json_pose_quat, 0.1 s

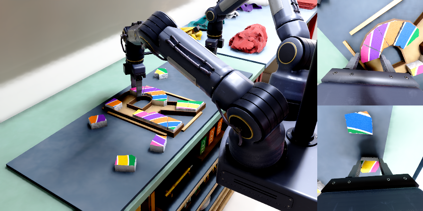R 475 -458 41, 0 0 -100, 15 -99 0, 52. L 604 -40 46, 0 0 -100, -80 60 0, 63. Base. Camera -104 866 675, 47 -71 -52, -83 -55 -1
{"right": {"position": [0.475, -0.458, 0.041], "rotation": [0.000, -0.997, -0.077, -0.002], "gripper": 0.052}, "left": {"position": [0.604, -0.040, 0.046], "rotation": [0.001, -0.449, 0.893, 0.001], "gripper": 0.063}, "base": [0.000, 0.000, 0.000]}

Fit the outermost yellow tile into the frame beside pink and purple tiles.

{"right": {"position": [0.475, -0.457, 0.063], "gripper": 0.048}, "left": {"position": [0.603, -0.040, 0.068], "rotation": [0.000, -0.453, 0.892, 0.001], "gripper": 0.067}}
